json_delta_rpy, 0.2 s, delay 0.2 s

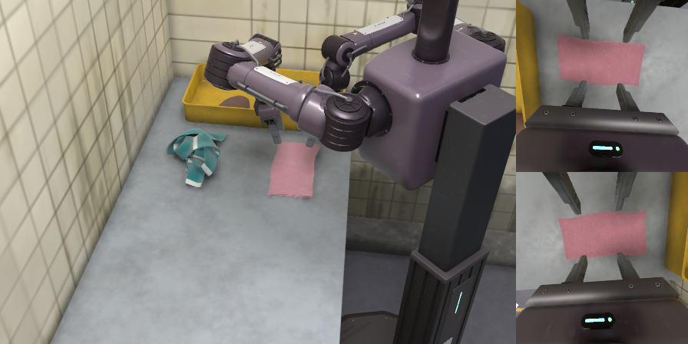R 419 -2 133, 18 18 -97, 70 -71 0, 56. L 486 64 133, -18 -18 -97, -70 72 0, 55. Base. Camera -715 1043 1266, 62 -46 -64, -60 -80 0

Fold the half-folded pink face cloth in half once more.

{"right": {"position": {"x": -0.2, "y": -1.1, "z": -0.5}}, "left": {"position": {"x": -0.1, "y": -1.2, "z": -0.5}}, "base": {"forward": 0.2, "left": -0.8, "turn_left": 0.1}}
